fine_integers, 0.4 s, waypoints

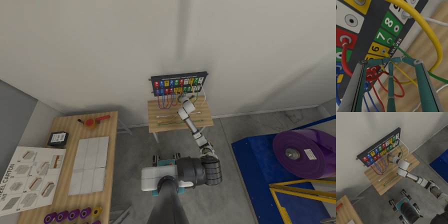R 691 -200 173, 79 5 -61, -61 -4 -79, 4, tips 0 -12 200, 7 0 196, -7 0 196. Base. Camera 44 -13 1137, 44 -4 -89, -9 -100 0
69114,-19988,17286,-17180,16155,-7940,444,0,-1228,20042,690,-23,19612,-667,-28,19594,0,0,0

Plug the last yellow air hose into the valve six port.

69773,-19882,17186,-17179,16168,-7938,1026,0,-824,19936,-1176,-620,18809,1161,-606,18795,14,8,1
